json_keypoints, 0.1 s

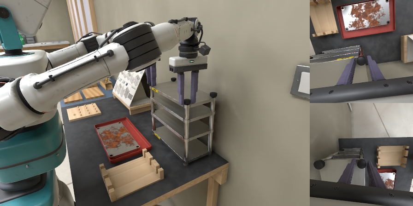R 587 -135 313, -1 0 -100, -99 14 1, 39. L 578 166 314, 0 0 -100, -1 100 0, 39. Base. Camera 192 -678 582, 39 84 -38, 89 -44 -5
{"right": {"points": [587.6, -134.7, 433.3, 616.1, -138.6, 313.1, 558.0, -130.5, 313.4]}, "left": {"points": [577.4, 165.2, 433.6, 577.3, 195.0, 313.7, 578.1, 136.2, 313.5]}, "base": [0.0, 0.0, 0.000]}

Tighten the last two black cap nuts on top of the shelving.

{"right": {"points": [587.3, -134.4, 433.1, 615.8, -138.4, 313.0, 557.6, -130.3, 313.3]}, "left": {"points": [577.1, 165.5, 433.6, 577.2, 195.7, 313.7, 577.6, 136.1, 313.5]}, "base": [0.1, 0.0, 0.000]}
